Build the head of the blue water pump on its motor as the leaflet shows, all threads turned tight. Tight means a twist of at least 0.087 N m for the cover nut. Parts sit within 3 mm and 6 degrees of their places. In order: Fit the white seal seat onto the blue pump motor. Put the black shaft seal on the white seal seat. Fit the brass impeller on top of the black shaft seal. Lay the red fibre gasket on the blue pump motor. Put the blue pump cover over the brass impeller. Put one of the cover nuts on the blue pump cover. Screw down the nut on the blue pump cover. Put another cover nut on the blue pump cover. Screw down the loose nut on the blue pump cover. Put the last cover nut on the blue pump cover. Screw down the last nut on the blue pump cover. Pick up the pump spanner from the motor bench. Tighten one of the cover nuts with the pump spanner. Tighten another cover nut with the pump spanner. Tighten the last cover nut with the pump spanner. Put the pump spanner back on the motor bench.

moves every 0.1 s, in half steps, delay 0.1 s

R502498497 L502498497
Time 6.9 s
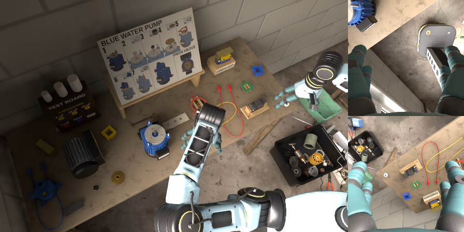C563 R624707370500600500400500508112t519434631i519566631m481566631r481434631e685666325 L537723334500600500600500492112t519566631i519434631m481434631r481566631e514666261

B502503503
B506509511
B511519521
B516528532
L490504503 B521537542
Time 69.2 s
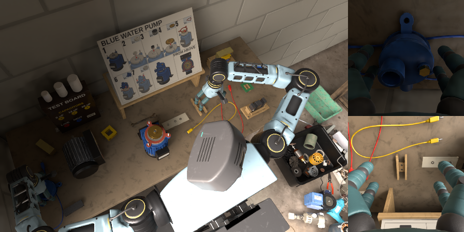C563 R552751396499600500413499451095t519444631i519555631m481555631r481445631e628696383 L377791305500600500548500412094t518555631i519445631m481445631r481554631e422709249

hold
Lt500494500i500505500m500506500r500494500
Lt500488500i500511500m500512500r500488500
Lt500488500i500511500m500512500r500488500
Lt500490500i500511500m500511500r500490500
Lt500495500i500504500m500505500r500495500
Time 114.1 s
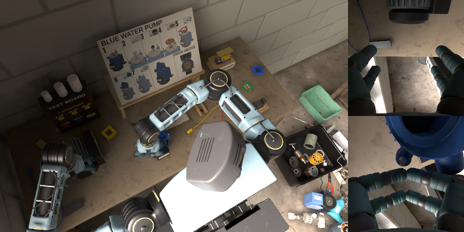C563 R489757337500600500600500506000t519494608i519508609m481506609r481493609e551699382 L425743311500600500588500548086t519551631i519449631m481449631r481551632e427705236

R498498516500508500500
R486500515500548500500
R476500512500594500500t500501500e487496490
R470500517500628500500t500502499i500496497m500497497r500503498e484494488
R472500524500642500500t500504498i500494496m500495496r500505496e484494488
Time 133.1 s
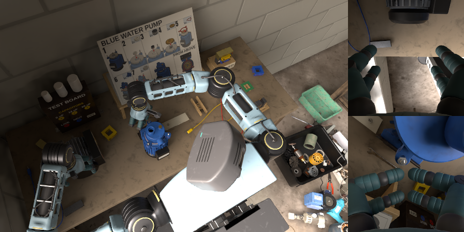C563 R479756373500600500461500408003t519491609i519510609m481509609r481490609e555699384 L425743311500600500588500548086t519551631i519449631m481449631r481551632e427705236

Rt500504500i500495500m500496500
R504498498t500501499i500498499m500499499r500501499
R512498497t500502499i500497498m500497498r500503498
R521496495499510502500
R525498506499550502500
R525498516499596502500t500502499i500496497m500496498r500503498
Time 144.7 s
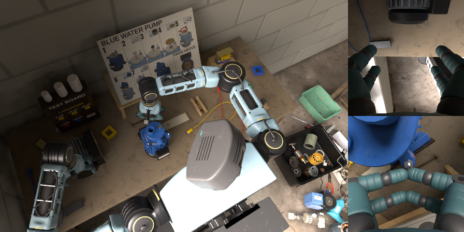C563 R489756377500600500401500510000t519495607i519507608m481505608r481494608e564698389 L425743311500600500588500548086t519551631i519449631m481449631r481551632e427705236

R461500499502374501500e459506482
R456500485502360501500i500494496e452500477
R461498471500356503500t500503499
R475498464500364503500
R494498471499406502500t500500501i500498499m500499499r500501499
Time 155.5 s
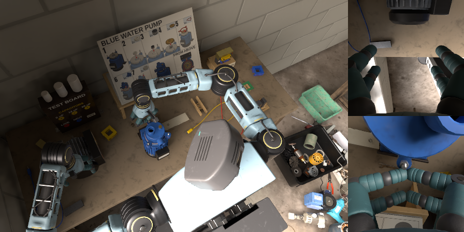C563 R482757376500600500418500443000t519495607i519507609m481506608r481494608e559699387 L425743311500600500588500548086t519551631i519449631m481449631r481551632e427705236

R540498497500618500500t500500499
R529498501500572500500t500501499
R510498507500504500500t500502499i500493495
R487500508500436500500m500495497
R468500503500386500500i500494496r500505497e462504484
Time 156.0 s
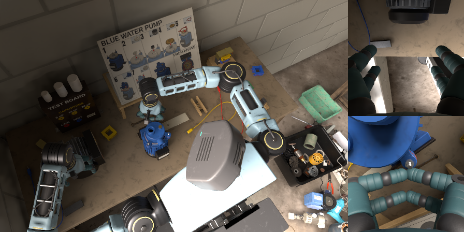C563 R489757377500600500401500511000t519495607i519507608m481506608r481494608e565698389 L425743311500600500588500548086t519551631i519449631m481449631r481551632e427705236

R456502492500364500500t500503499e455506479
R457500481500358500500e457504478
R465498467502356501500i500494496m500494497e463506480
R483498465500382503500t500501499i500496497m500497498r500503498e475500487
R505498474500428503500t500500501i500498499m500499500r500501500e498498499
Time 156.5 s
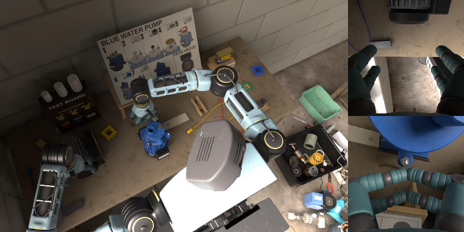C563 R480757375500600500434500425000t519495608i519507609m481505608r481494608e557699385 L425743311500600500588500548086t519551631i519449631m481449631r481551632e427704236

R518500493500496500500t500499500m500499499r500500499
R523498512500566500500i500499499m500499499
R528500519500614500500t500500499i500498497m500498498r500502498
R537498520500638500500t500502499i500495496m500496497r500505497e531500515
R543498512500644500500t500502499i500495495m500495496r500505496e529494514
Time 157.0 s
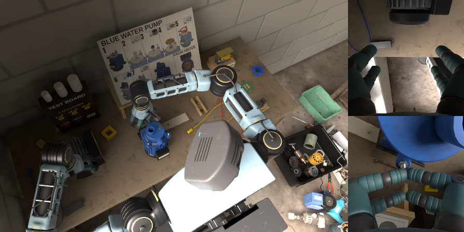C563 R481757375500600500432500427000t519495607i519507609m481506608r481493608e558699386 L425743311500600500588500548086t519551631i519449631m481449631r481551632e427705236

R546498502500646500500i500495496e528492513
R540498497500620500500t500501499r500504497e524494511
R529500501500572500500
R510500507500504500500i500493495r500505497
R487500508500436500500t500502499
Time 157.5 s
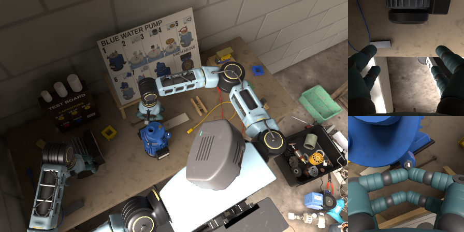C563 R488757377500600500401500511000t519495607i519508609m481505608r481494607e565698389 L425743311500600500588500548086t519551631i519449631m481449631r481551632e427705236

R468500503500388500500i500494496m500495497
R458500493500366500500e455506479
R458500479500358500500t500503499i500494496e457502478
R465498467500356503500e463498480
R483498465500382503500t500501500i500496498m500497498r500503499
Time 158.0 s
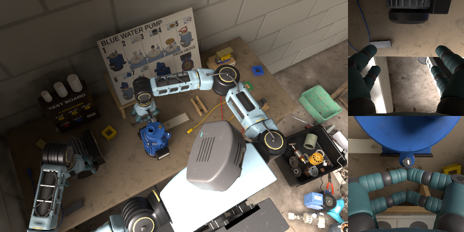C563 R482757377500600500419500441000t519495607i519507608m481505608r481494608e558699386 L425743311500600500588500548086t519551631i519449631m481449631r481551632e427705236

R503498475502428501500t500500501i500498499m500499500r500501500
R518498493500496500500
R523500512500566500500t500499500i500498498m500499499r500501499
R528500519500614500500t500500499m500498498r500502498
R536500519500638500500t500499500i500498498m500499499r500501499e529494514
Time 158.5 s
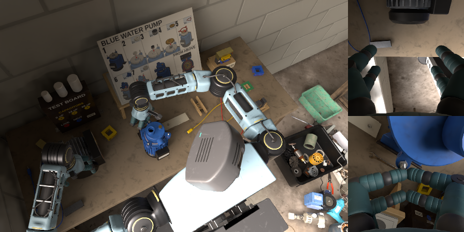C563 R480757373500600500447500415000t519495608i519507609m481506609r481493609e557699386 L425743311500600500588500548086t519551631i519449631m481449631r481551632e427705236

R543498512500644500500t500500499i500496497m500497498r500503498
R546498502500646500500t500501499i500494495m500495496r500505496
R540498497500620500500
R529500501500572500500
R510500507500504500500t500502499
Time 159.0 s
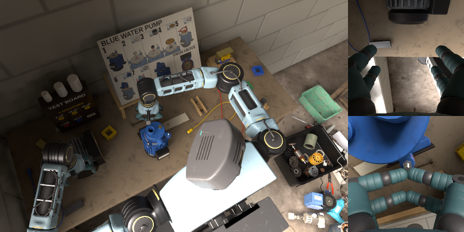C563 R487757377500600500400500501000t519495607i519508609m481506608r481494608e564698389 L425743311500600500588500548086t519551631i519449631m481449631r481551632e427705236

R488500509500436500500t500502499i500493495m500495497r500505497e485504494
R468500503500388500500i500494496e465500484
R458500493500366500500t500503499e454500478
R458500479502358501500i500494496e458504479
R467498468502356501500i500493496m500494496r500506497e464508481
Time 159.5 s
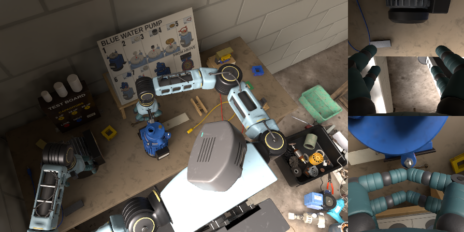C563 R484757378500600500408500460000t519495607i519506608m481505608r481494608e560699387 L425743311500600500588500548086t519551631i519449631m481449631r481551632e427705236

R483498465500382503500t500503499e477502488
R503498475499430502500t500500501i500498499m500499500r500501500e492502497
R516500492500496500500m500499499e509498504
R522500511500564500500i500499498m500499499
R528500519500612500500r500501499
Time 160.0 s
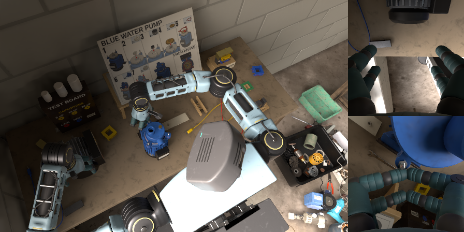C563 R480757373500600500457500410000t519495608i519507610m481506609r481493609e556699385 L425743311500600500588500548086t519551631i519449631m481449631r481551632e427705236

R536500519500638500500t500501499i500496496m500496497r500503497
R542500511500646500500t500501498i500494495m500495495r500505495e529496514
R546500502500646500500r500505496e534494515
R541498498500620500500e530492513
R532498501500572500500t500498501i500499499m500500499r500499500
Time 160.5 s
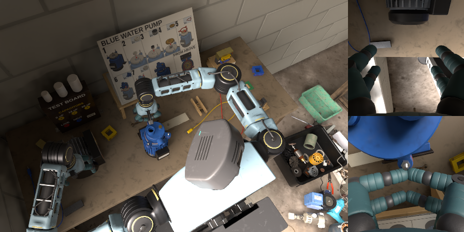C563 R486757377500600500401500483000t519496607i519507608m481506608r481494608e562698388 L425743311500600500588500548086t519551631i519449631m481449631r481551632e427705236

R509498504500506500500t500499501i500498499m500499500r500501500
R484500508500436500500t500502500i500495497m500496498r500504498
R465500504500388500500t500503499i500494496m500495497r500505497
R458500493500364500500e455506479
R460498480502358501500m500495497e458502479
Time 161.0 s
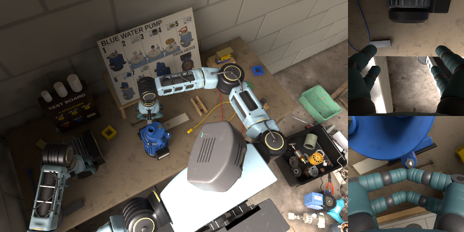C563 R486757378500600500402500480000t519495608i519506608m481506608r481494608e562699388 L425743311500600500588500548086t519551631i519449631m481449631r481551632e427705236

R468498466500358503500r500505497e463498480
R478498466500382503500t500501499i500496497m500497498r500503498
R491498478502428501500t500500501i500499499m500499500r500501500
Rr500500499
Rm500499499
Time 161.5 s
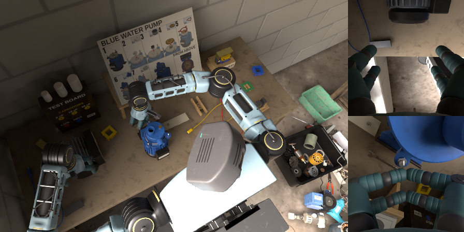C563 R479757373500600500458500409000t519494608i519507608m481506608r481494608e555699385 L425743311500600500588500548086t519551631i519449631m481449631r481551632e427705236

R503500500t500500499m500499499r500501499
Rt500500499
R501488498t500499500i500500499m500500499r500500499
R503468500500502500500t500494501i500505500m500506500r500495500
R509448504499516502500t500489501i500510501m500511501r500490501
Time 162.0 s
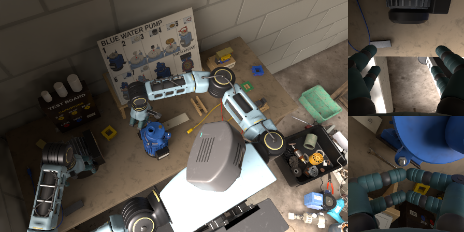C563 R479756373500600500460500408000t519493608i519508609m481507608r481492608e555699384 L425743311500600500588500548086t519551631i519449631m481449631r481551632e427705236

R519438512499536502500t500489500i500511500m500512501r500489501
R538446526500558500500t500493500i500508500r500493501
R561468542498570499500i500504500m500504500
R579486554498576499500i500501500r500499500e573488532
R589496558498578499500
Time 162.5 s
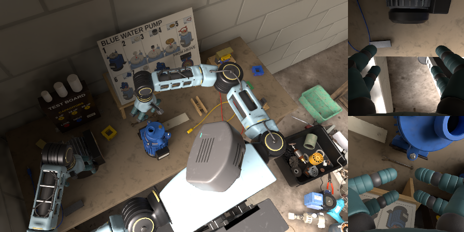C563 R486746378499600500431500427021t519481609i519519609m481519609r481482609e561695387 L425743311500600500588500548086t519551631i519449631m481449631r481551632e427705236

R591500555500578500500t500501500i500499500m500499500
R589504551500578497500
R584510548500580497500
R576516542500580497500
R567526534498578499500e560506507
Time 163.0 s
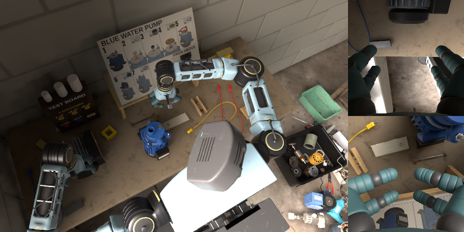C563 R504747390499600500402499479020t519482609i519518609m481518609r481481609e580694393 L425743311500600500588500548086t519551631i519449631m481449631r481551632e427705236

R557534527500578500500
R547542520500578500500
R539552511501578498500
R526562502498578499500
R516572495498578499500
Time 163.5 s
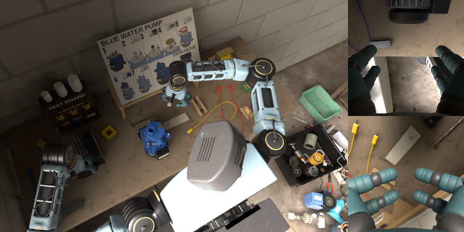C563 R515756395500600500408500538020t519482609i519518609m481518609r481481609e592697394 L425743311500600500588500548086t519551631i519449631m481449631r481551632e427705236

R507578488500580500500e499530502
R502584481500580500500e487528500
R497588478500580500500
R494588478500578500500
R492590477500578500500
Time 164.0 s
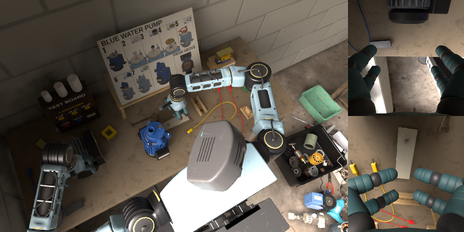C563 R516774392500600499446501584020t519482609i519518609m481518609r481481609e591704394 L425743311500600500588500548086t519551631i519449631m481449631r481551632e427705236

R491588476502578501500
R489580477502570501500
R492564481502558501500
R495542486500538503500
R500522493500520503500
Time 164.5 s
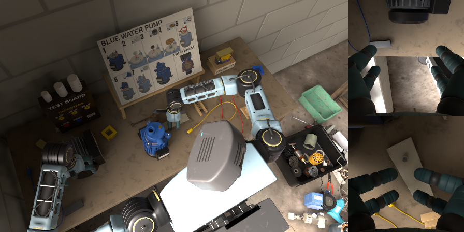C563 R513792387500600500498500600020t519482609i519518609m481518609r481481609e586714393 L425743311500600500588500548086t519551631i519449631m481449631r481551632e427705236

hold
R501500498500502500500
hold
hold
hold
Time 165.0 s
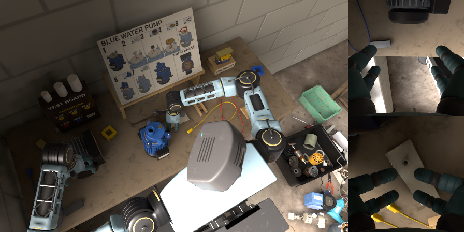C563 R513793387500600500501500600020t519482609i519518609m481518609r481481609e586715393 L425743311500600500588500548086t519551631i519449631m481449631r481551632e427705236

R501514498
R500528500e490508497
R500536500
R500532500
R501520498
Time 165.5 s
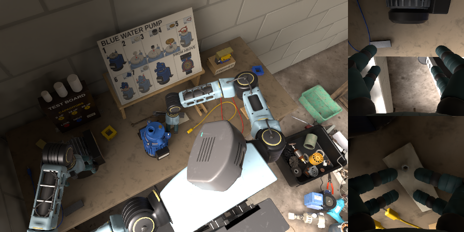C563 R512798387500600500501500600020t519482609i519518609m481518609r481481609e584716393 L425743311500600500588500548086t519551631i519449631m481449631r481551632e427705236

hold
hold
hold
Rt500505500i500495500m500495500r500505500
hold
Rt500505500i500495500m500495500r500505500
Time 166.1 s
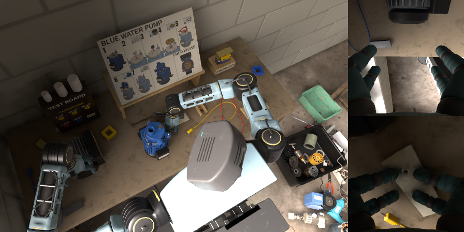C563 R512799387500600500501500600015t519485609i519516609m481516609r481484609e584717392 L425743311500600500588500548086t519551631i519449631m481449631r481551632e427705236

Rt500505500i500495500m500495500r500505500
R503500500t500505500i500495500m500495500r500505500
Rt500505500i500495500m500495500r500505500
Rt500499500i500501500m500495500r500505500
Rm500495500r500501500
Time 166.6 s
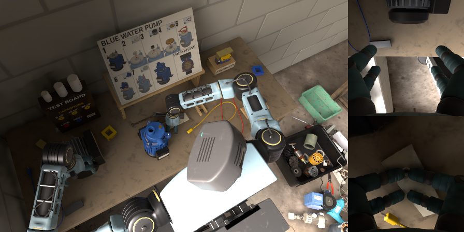C563 R512799387500600500501500600003t519491609i519510609m481508609r481491609e584717393 L425743311500600500588500548086t519551631i519449631m481449631r481551632e427705236

Rt500502499i500497498m500499499r500501498
Rt500504498i500494497m500498497r500503497
hold
hold
R503496500i500497499
R503482500t500503499i500496498r500503498
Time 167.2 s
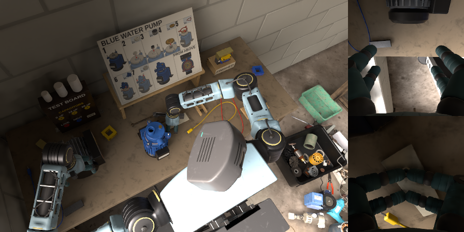C563 R512799387500600500501500600001t519492608i519509608m481506607r481493608e584717393 L425743311500600500588500548086t519551631i519449631m481449631r481551632e427705236

R504458498500502500500m500497498
R510430497t500504498i500495497r500504497
R515404494500502500500i500494496m500496497r500505497
R520384493500504500500t500504497i500493496m500495497e528444509
R522372494e530436507
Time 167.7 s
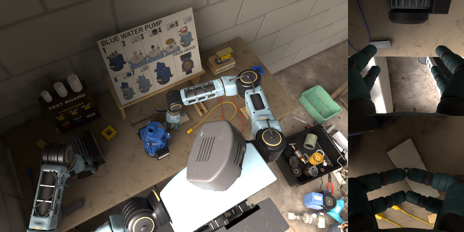C563 R513789386500600500502500600000t519492609i519509609m481506607r481494607e587713394 L425743311500600500588500548086t519551631i519449631m481449631r481551632e427705236

R523366492500504500500
R521366485498504499500
R518370476500504497500
R510386453500506497500
R500414420
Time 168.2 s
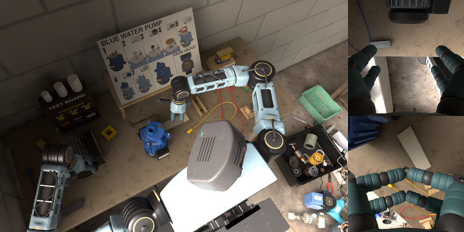C563 R518758383499600500505500600000t519493608i519509609m481505607r481494608e594698394 L425743311500600500588500548086t519551631i519449631m481449631r481551632e427705236

R487446393498504499500e457468498
R479476380498504499500t500504498i500492494
R478494389498504499500
R484502411
R490502443
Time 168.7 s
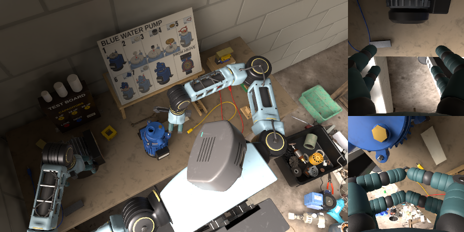C563 R515749363500600501508499600000t519493608i519509610m481505607r481494608e585694394 L425743311500600500588500548086t519551631i519449631m481449631r481551632e427705236

R497502470
R501500488
hold
hold
hold
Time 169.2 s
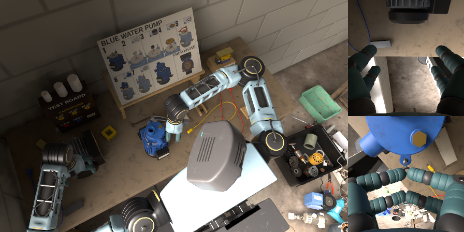C563 R513749356500600500509500600000t519493608i519509610m481505607r481494608e580693393 L425743311500600500588500548086t519551631i519449631m481449631r481551632e427705236

R500510497
R497520498499502502500
R497524498
R498520499
hold
hold
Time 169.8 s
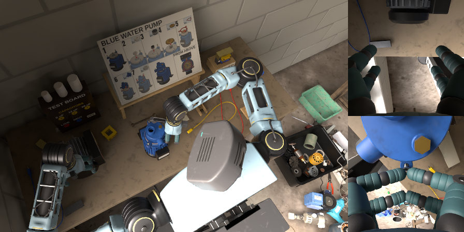C563 R512753356500600499510501600000t519493608i519509610m481505607r481494608e579695393 L425743311500600500588500548086t519551631i519449631m481449631r481551632e427705236

hold
R503500500
hold
Rt500503499i500494495m500497498r500504498
Rt500501499i500498498m500499499r500501499
Rt500499500i500501500m500501500r500499500
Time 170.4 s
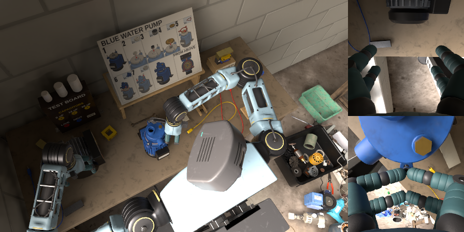C563 R512753356500600499510501600000t519493609i519509609m481505607r481494608e579696393 L425743311500600500588500548086t519551631i519449631m481449631r481551632e427705236

Rt500497500i500504500m500503500r500497500
Rt500494500i500506500m500505500r500495500
Rm500506500r500494500
Rt500496500m500506501r500495501
Ri500501500
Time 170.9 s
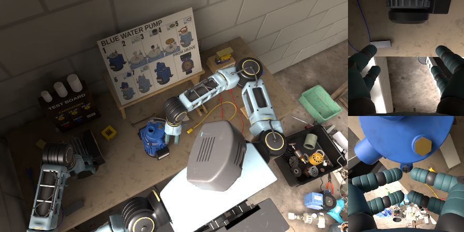C563 R512753356500600499510501600010t519487609i519514609m481510608r481489608e579696393 L425743311500600500588500548086t519551631i519449631m481449631r481551632e427705236

Rm500502501
hold
R504500498
R513500500
R523502499500496500500
R524504505500478500500
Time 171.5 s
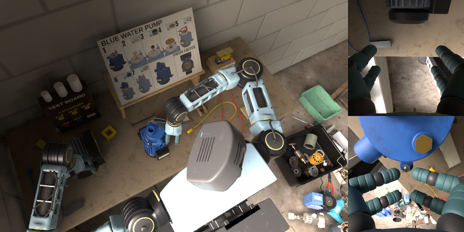C563 R513754356500600499510501600013t519485609i519515609m481514609r481486609e580696393 L425743311500600500588500548086t519551631i519449631m481449631r481551632e427705236

R517506510500458500500
R507506518500444500500
R500506520502436501500
R497506520502432501500e503500500
R496504519502432501500
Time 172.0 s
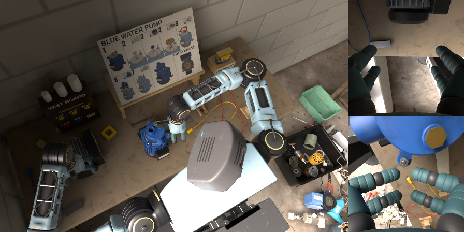C563 R515755359499600500470500595013t519485609i519515609m481514609r481486609e583697394 L425743311500600500588500548086t519551631i519449631m481449631r481551632e427705236

R494504518500436500500
R494504515500442500500
R497502510500460500500
R499500504
hold
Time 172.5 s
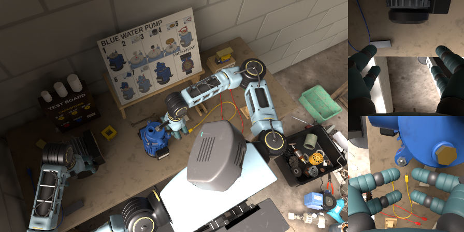C563 R513756362500600499437500577013t519485609i519515609m481514609r481486609e583698394 L425743311500600500588500548086t519551631i519449631m481449631r481551632e427705236

hold
R503500500
Rt500505500i500495500m500495500r500505500
hold
Rt500505500i500495500m500495500r500505500
Rt500505500i500495500m500495500r500505500
Rt500505500i500495500m500495500r500505500
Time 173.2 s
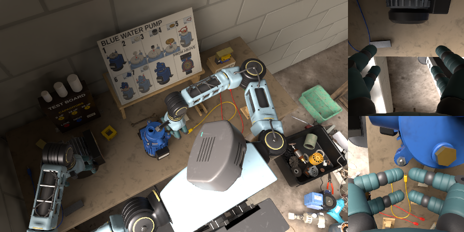C563 R513756362500600499437500577004t519490609i519510609m481510609r481490609e583698394 L425743311500600500588500548086t519551631i519449631m481449631r481551632e427705236

Rt500503500i500497500m500497500r500502500
R502500497t500502499i500497498m500497498r500503498
R497500490i500497498m500497498r500503498
R494498485503506500500
R501498478503546500500i500497498
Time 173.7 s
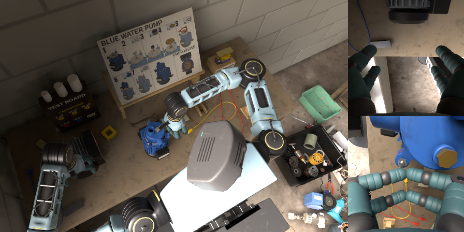C563 R513756362500600500437500577000t519494609i519507609m481506609r481494609e583698394 L425743311500600500588500548086t519551631i519449631m481449631r481551632e427705236

R507498473502594501500t500502499i500496498m500496498r500504498e490494497
R506500465500628500500t500503498i500494496m500494496r500506496e493494500
R500500460500640500500t500504497i500493495r500507495e482492497
R491500461500644500500t500503498e472492494
R483500465500636500500t500502498i500494495r500505495e468492493
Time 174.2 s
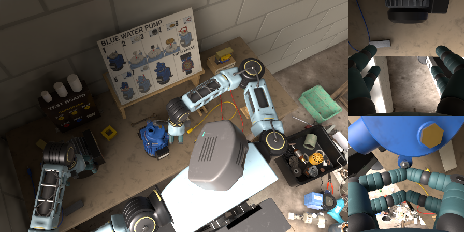C563 R515756356500600500508500600000t519495608i519506609m481506609r481494609e581697394 L426742311500600500588500548086t519551631i519449631m481449631r481551632e427705236

R487500470500598500500i500495496m500495496r500505496
R498500479500542500500t500503498i500494495
R511500498500468500500i500493495m500494496r500506496
R521500518500408500500
R521500535500372500500
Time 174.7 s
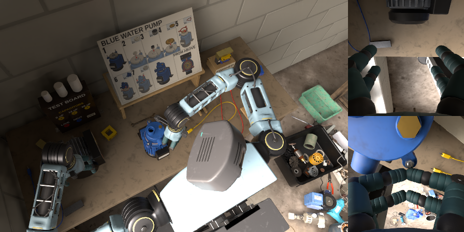C563 R514756352500600501544499590000t519495608i519506608m481506609r481494609e577696393 L425743311500600500588500548086t519551631i519449631m481449631r481551632e427705236

R511500546500360500500e534502505
R497498548500358500500
R483498542501364498500
R480498520501404498500t500502499i500495497m500496497r500504497
R484500498500458500500t500499500i500498499m500499499r500501499
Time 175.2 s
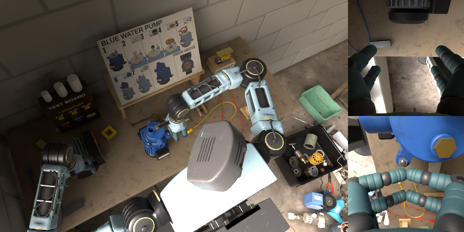C563 R514756361500600500446500584000t519495608i519506608m481506609r481494609e583697394 L425743311500600500588500548086t519551631i519449631m481449631r481551632e427705236

R499500482500532500500i500499499
R509500472500592500500i500498498m500498498r500502498
R507500463500628500500t500502499i500495496m500496496r500505496e491490498
R501500458500642500500m500495496
R491500458502646501500i500495496
